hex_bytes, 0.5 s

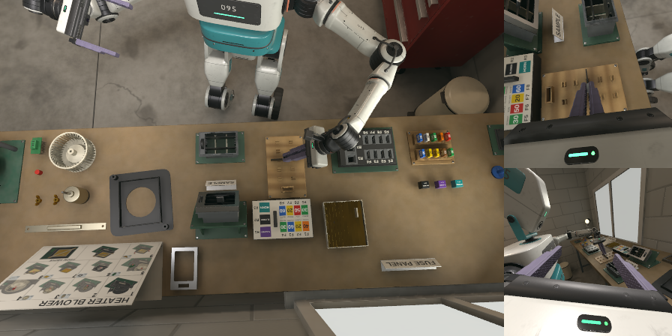R -380 755 571, 94 7 -33, -34 33 -88, 128. L 123 1045 268, -56 83 -2, -4 0 100, 7. Base. Camera 1095, 0 98 21, 100 0 0

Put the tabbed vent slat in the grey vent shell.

8008008008008008000008D68016D5800800800FFF800800800
